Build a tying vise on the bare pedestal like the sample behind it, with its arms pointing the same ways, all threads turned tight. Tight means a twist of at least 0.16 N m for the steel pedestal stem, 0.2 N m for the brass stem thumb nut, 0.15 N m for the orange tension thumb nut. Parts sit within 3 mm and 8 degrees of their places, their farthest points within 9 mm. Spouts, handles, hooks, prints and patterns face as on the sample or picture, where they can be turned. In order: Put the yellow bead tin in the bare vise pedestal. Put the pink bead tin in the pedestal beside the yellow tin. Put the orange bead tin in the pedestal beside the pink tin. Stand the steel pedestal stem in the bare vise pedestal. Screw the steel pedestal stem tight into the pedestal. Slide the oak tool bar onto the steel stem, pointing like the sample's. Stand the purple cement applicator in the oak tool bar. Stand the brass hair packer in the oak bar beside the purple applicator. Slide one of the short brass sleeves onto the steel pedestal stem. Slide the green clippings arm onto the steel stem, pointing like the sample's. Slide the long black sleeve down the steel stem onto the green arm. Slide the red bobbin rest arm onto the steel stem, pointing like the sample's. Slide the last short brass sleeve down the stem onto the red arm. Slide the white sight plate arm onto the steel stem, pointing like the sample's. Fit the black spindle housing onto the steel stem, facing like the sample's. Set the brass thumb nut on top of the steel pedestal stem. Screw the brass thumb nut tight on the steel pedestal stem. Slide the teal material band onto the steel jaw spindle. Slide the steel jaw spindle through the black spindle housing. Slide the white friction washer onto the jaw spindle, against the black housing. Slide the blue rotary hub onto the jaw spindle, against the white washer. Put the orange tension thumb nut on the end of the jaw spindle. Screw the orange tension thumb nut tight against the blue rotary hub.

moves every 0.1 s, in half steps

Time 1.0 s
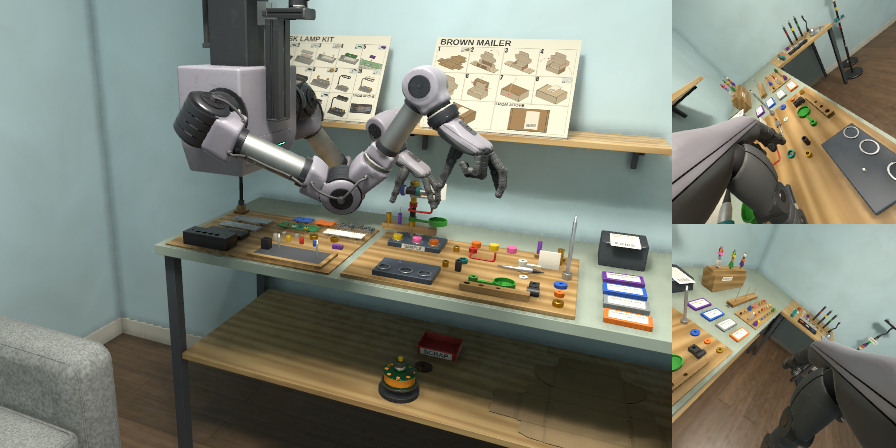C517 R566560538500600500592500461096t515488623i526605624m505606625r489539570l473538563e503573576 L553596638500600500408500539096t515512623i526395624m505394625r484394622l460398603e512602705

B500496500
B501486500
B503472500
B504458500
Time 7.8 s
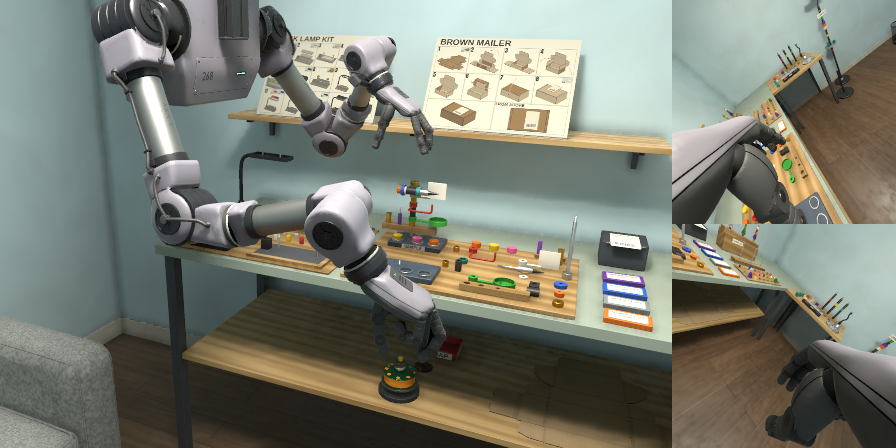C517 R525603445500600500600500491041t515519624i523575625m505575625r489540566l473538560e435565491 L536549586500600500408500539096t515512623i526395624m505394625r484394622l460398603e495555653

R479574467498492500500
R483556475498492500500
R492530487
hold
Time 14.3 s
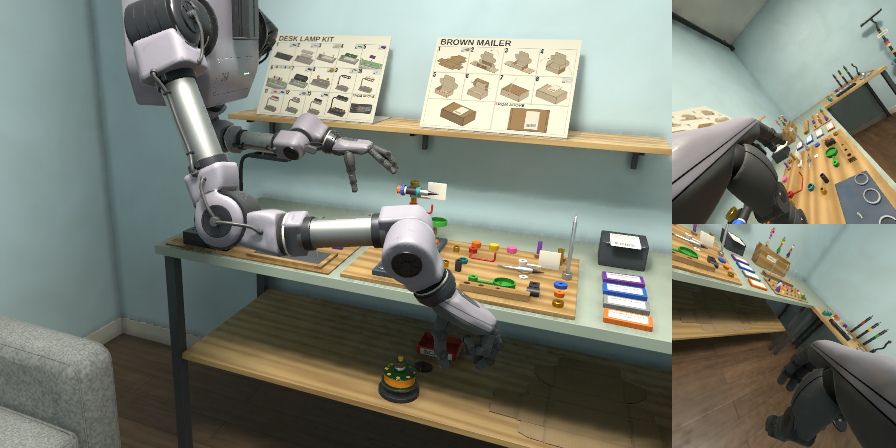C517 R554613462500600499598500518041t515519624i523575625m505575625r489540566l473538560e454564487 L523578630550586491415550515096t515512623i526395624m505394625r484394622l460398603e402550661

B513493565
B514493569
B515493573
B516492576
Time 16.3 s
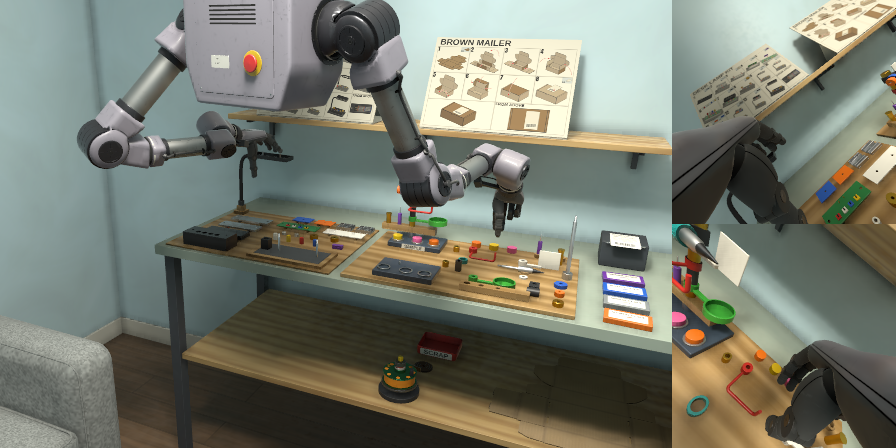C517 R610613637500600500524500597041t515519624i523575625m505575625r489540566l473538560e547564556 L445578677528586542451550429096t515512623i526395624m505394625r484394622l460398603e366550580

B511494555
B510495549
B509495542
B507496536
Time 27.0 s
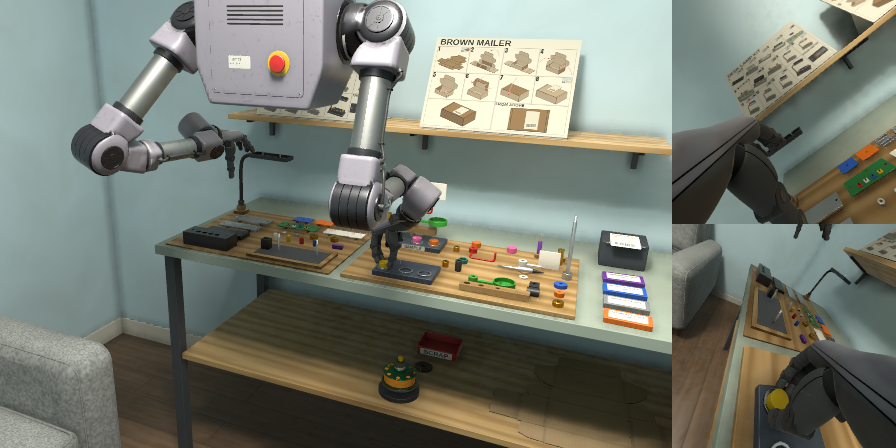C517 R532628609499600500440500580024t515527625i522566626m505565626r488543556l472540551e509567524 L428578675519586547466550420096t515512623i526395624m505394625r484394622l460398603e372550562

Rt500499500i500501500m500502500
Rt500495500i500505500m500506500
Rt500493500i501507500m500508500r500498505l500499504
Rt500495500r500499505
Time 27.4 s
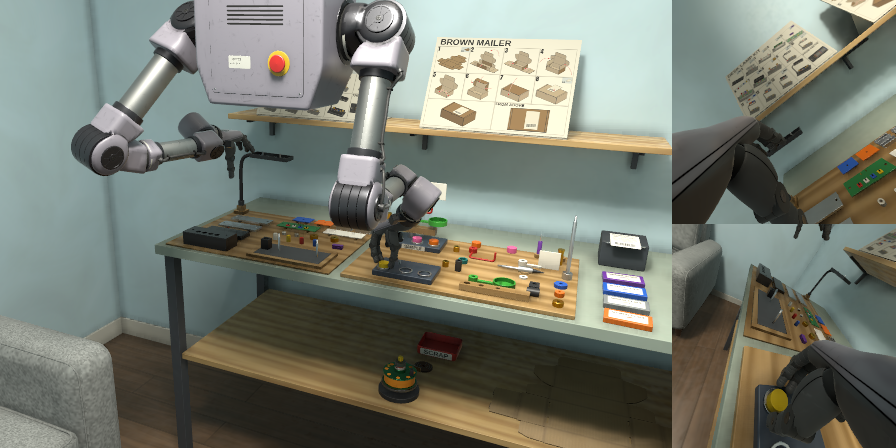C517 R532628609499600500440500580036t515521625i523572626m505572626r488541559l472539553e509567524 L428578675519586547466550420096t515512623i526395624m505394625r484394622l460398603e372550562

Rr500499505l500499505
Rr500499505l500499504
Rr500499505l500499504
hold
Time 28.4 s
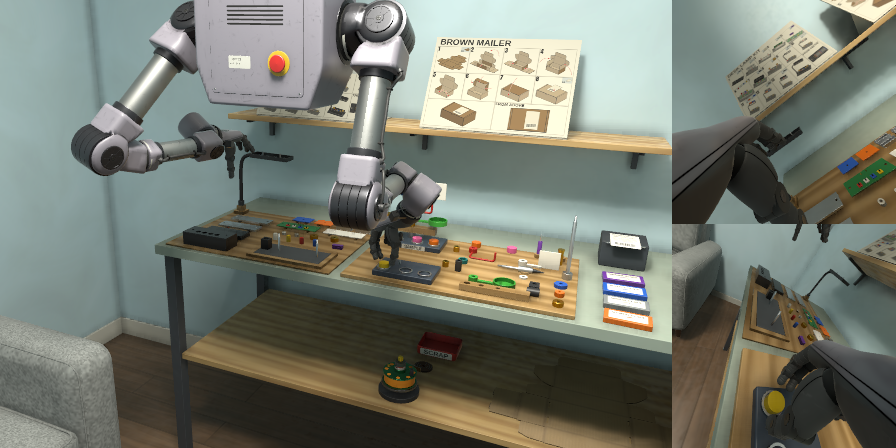C517 R532625609499600500440500580040t515520625i523575626m505574626r489540566l473537559e509567523 L428578675519586546466550420096t515512623i526395624m505394625r484394622l460398603e372550562

R536450517500512500500
R564460530500516500500
R585474539500518500500
R597484544500520500500
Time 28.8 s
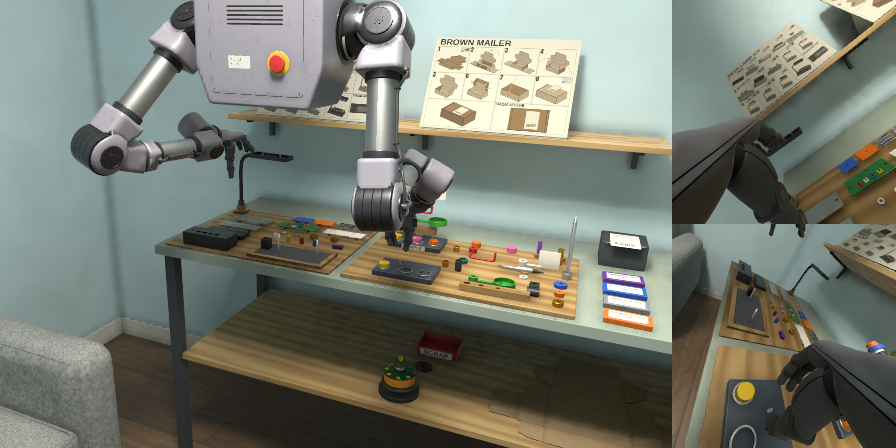C517 R544617614499600500448500586040t515519625i523575626m505575626r489540566l473537559e523568524 L428578675519586546466550420096t515512623i526395624m505394625r484394622l460398603e371550563

R596490546500520500500
R596494546500518500500
R596494546500518498500
R598496547500518498500
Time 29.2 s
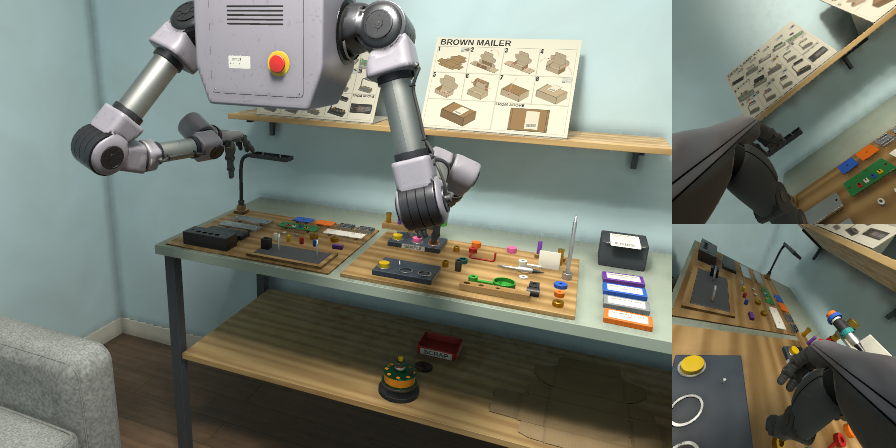C517 R564615624499600499460500592040t515519625i523575626m505575626r489540566l473537559e544567530 L428578675519586546466550420096t515512623i526395624m505394625r484394622l460398603e372550563

R594500546500518498500
R596500546502518498500
R595502544502516498500
R595504544500516500500
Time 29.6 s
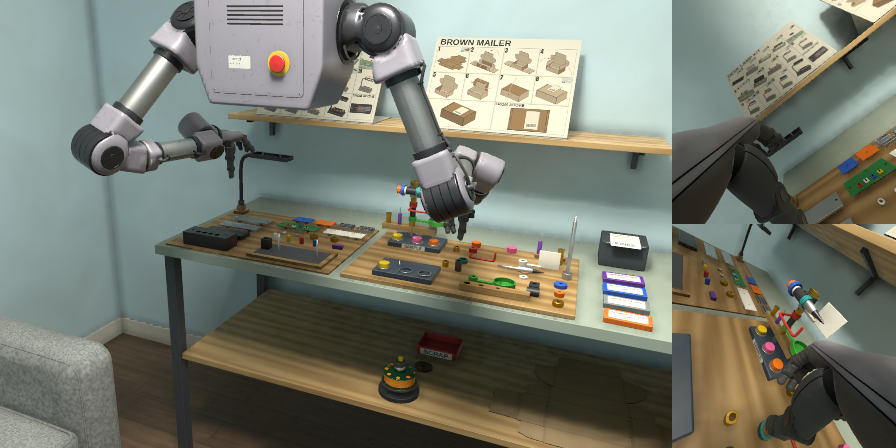C517 R584616633499600500472500596040t515519625i523575626m505575626r489540566l473537559e557565539 L428578675519586547466550420096t515512623i526395624m505394625r484394622l460398603e372550562

R594504546500518500500
R594506546500518498500
R597510544500518498500
R595512544500518498500
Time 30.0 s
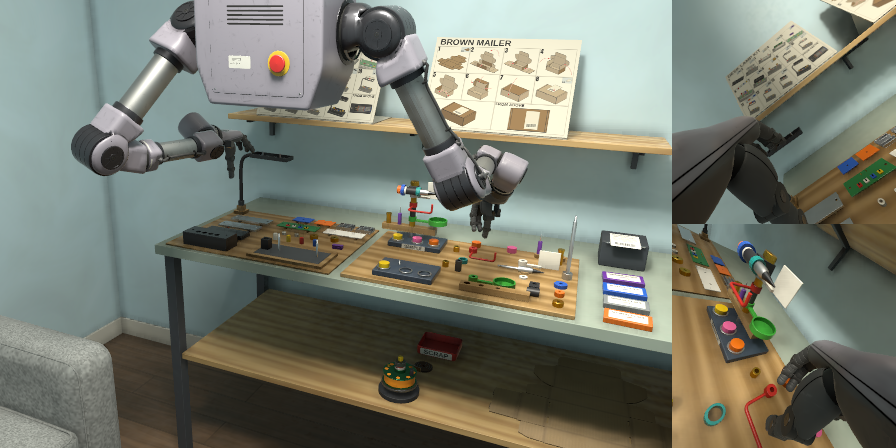C517 R604617643499600500485500599040t515519625i523575626m505575626r489540566l473537559e565562554 L428578675519586547467550420096t515512623i526395624m505394625r484394622l460398603e372550562

R594514546500518498500
R594520546500518498500
R589526543500520498500
R570532534501518496500
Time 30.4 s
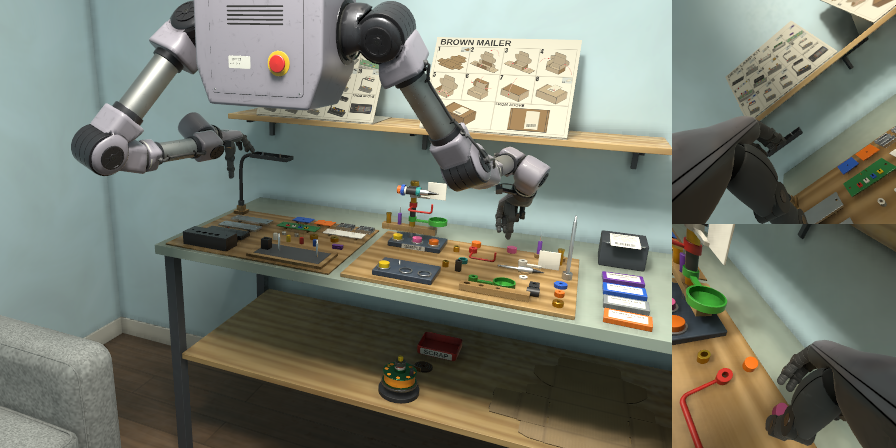C517 R624621652498600500498500600040t515519625i523575626m505575626r489540566l473537559e571556573 L428578675519586547467550420096t515512623i526395624m505394625r484394622l460398603e372550562

R543536522501514496500
R519526509498508498500
R504510503
hold
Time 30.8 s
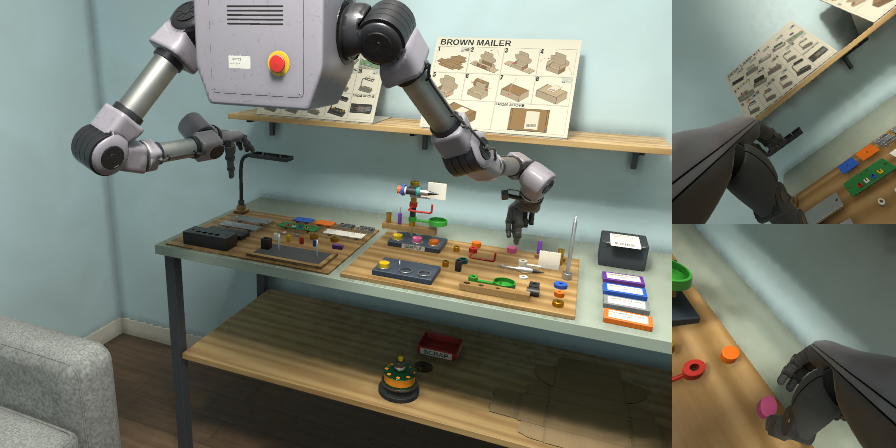C517 R630626655499600500505500600040t515519625i523575626m505575626r489540566l473537559e573552582 L428578675519586547467550420096t515512623i526395624m505394625r484394622l460398603e372550562

R498502500
hold
hold
hold
R498512500
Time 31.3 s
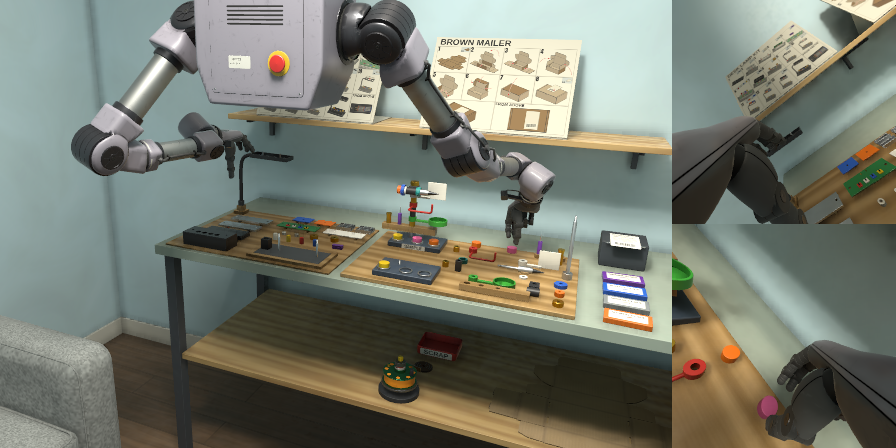C517 R630626655500600500505500600040t515519625i523575626m505575626r489540566l473537559e573552582 L428578675519586546467550420096t515512623i526395624m505394625r484394622l460398603e372550562

R496522499
R496526499
R498522500
R500518500
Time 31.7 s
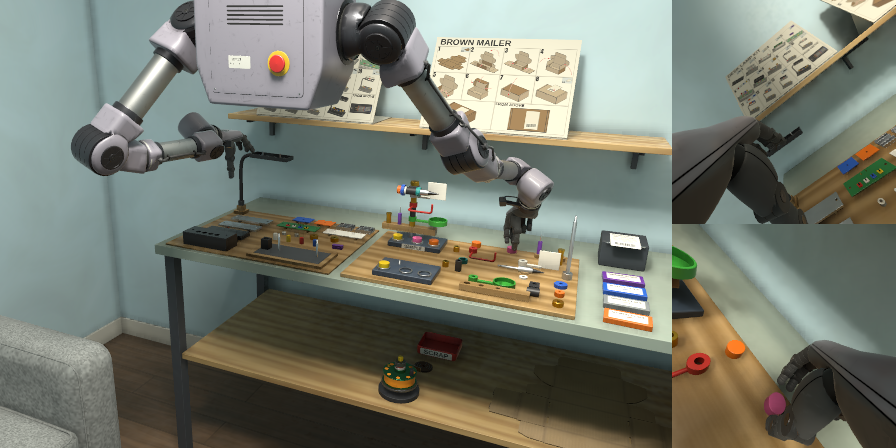C517 R629631655500600500505500600040t515519625i523575626m505575626r489540566l473537559e573551585 L428578675519586547466550420096t515512623i526395624m505394625r484394622l460398603e372550562

R502518500
hold
hold
hold
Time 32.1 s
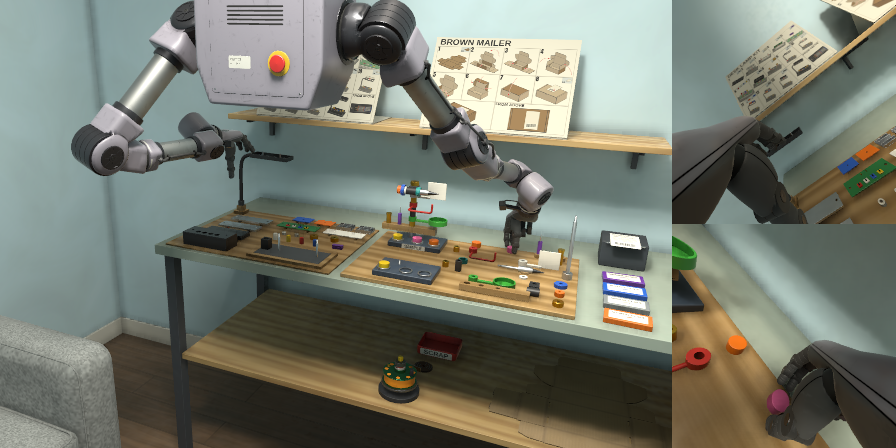C517 R630633655500600500505500600040t515519625i523575626m505575626r489540566l473537559e573549587 L428578675519586547467550420096t515512623i526395624m505394625r484394622l460398603e372550562

hold
Rt500503500i500497500m500497500
Rt500506500i499494500m500494500
hold
Rt500506500i499494500m500494500
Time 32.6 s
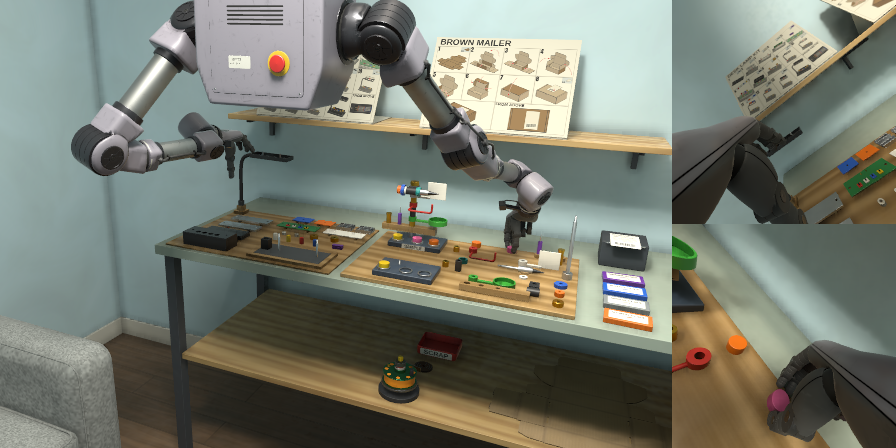C517 R630633655500600500505500600029t515525625i522569626m505569626r489540566l473537559e573549587 L428578675519586547466550420096t515512623i526395624m505394625r484394622l460398603e372550562

Rt500505500i499494500m500494500
Rt500505500i499494500m500494500
Rt500501500i499494500m500494500
Rt500504499i500497499m500498499
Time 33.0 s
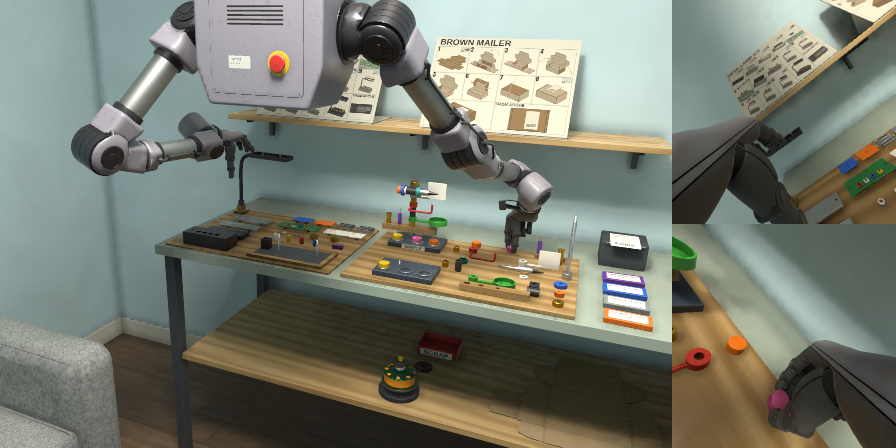C517 R630633655500600500505500600023t515526625i522564626m505564627r489540566l473537559e573549587 L428578675519586547466550420096t515512623i526395624m505394625r484394622l460398603e372550562

Rt501510497i500497498m500497497r500500498l500500499
Rt501515496i500496498m500496497r500500497l500500497
hold
Rt501512497i499493498m500494498r500500497l500500498
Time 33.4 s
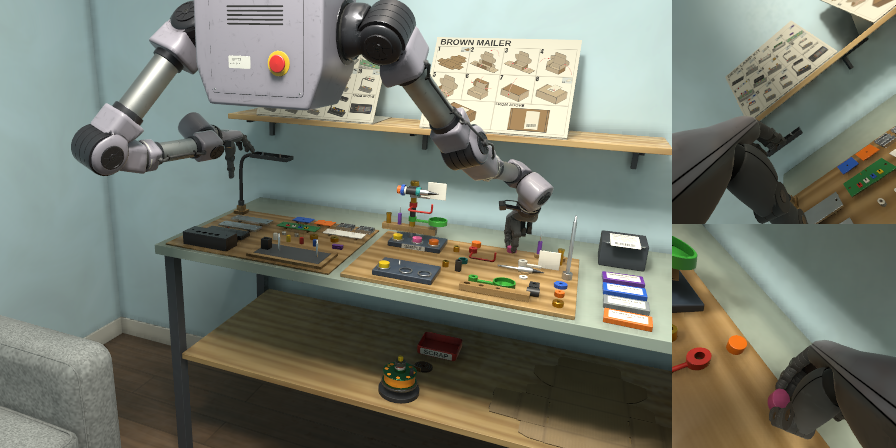C517 R630633655500600500505500600021t515529624i522565625m505565625r489540563l473537556e573549587 L428578675519586547466550420096t515512623i526395624m505394625r484394622l460398603e372550562

Rt501511497r500500497l500500498
Rl500500498
Rr500500497l500500498
R500498500
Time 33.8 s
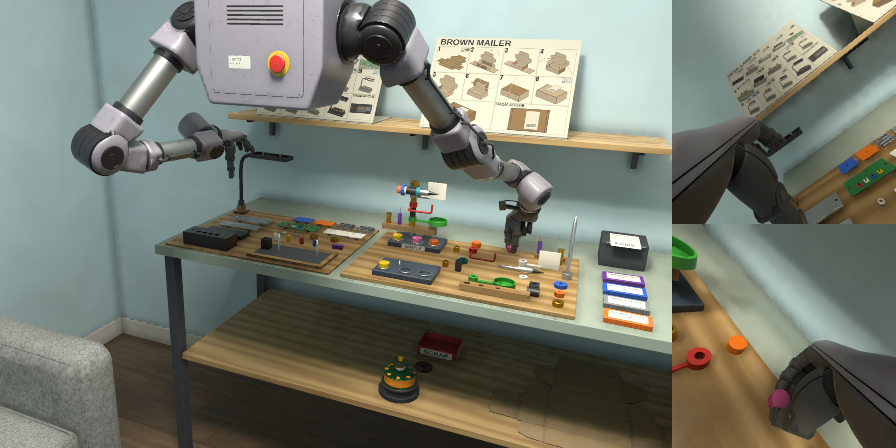C517 R630633655500600500505500600021t515528624i522565625m505564625r489540559l473537554e573549587 L428578675519586547466550420096t515512623i526395624m505394625r484394622l460398603e372550562

R500486500r500501497l500501498
R496470497
R483456490
R465450477r500501499l500501499
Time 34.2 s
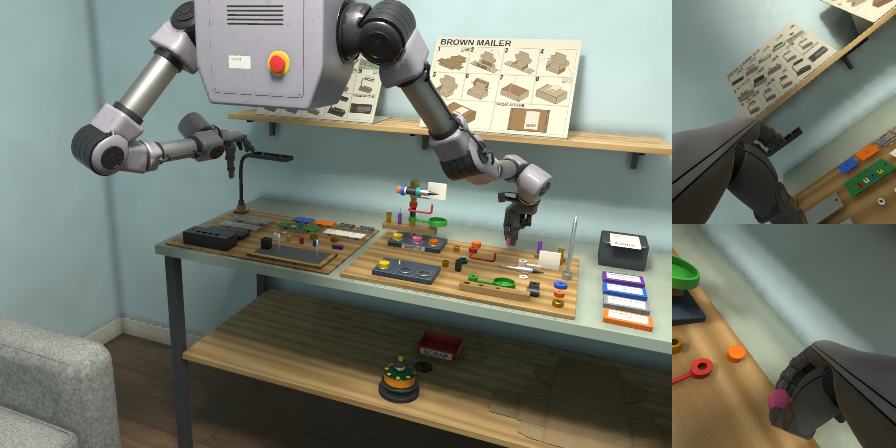C517 R627626654500600500505500600021t515528624i522565625m505564625r488541557l473538552e571554580 L428578675519586546466550420096t515512623i526395624m505394625r484394622l460398603e372550563

R439460461
R418474450
R407486442r500501499l500501499
R407490442
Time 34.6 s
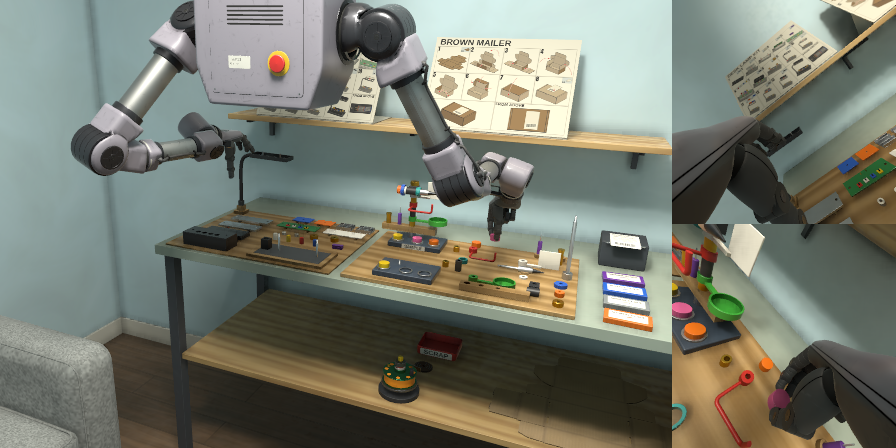C517 R611620643501600500505500600021t515528624i522565625m505564625r488543556l472540551e565562558 L428578675519586546466550420096t515512623i526395624m505394625r484394622l460398603e371550563

R407492442
R409496444
R409498444
R407498442
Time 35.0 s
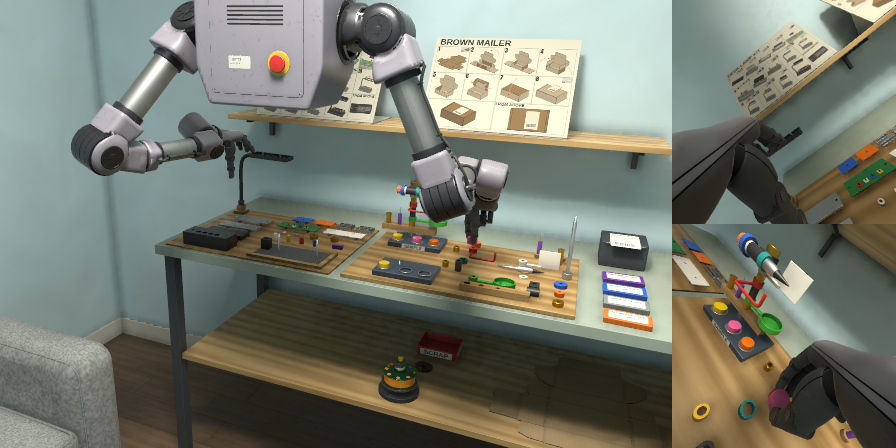C517 R592619632501600500505500600021t515528624i522565625m505564625r488543555l472540551e555566539 L428578675519586546466550420096t515512623i526395624m505394625r484394622l460398603e372550563

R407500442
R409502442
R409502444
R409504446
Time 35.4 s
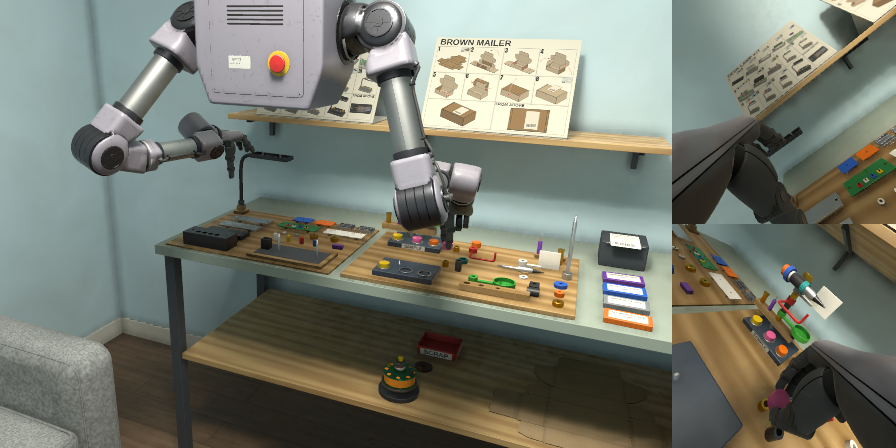C517 R573619620500600500505500600021t515528624i522565625m505564625r488543555l472540551e540566524 L428578675519586546466550420096t515512623i526395624m505394625r484394622l460398603e372550563

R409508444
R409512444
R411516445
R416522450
